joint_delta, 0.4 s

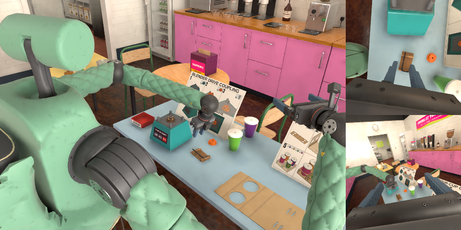R joints 13 47 28 125 -76 67 -22, 618 -444 537, 63 77 -11, 77 -63 2, 110. L joints 82 22 -96 100 -108 99 153, 737 -4 153, 9 31 -95, 96 -28 0, 32. Torso joints 712. Base. Camera -211 -656 946, 65 56 -51, 65 -76 -1

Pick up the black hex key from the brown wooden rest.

R501501499500500500501500 L466482477462468468501500 T499 B500500500
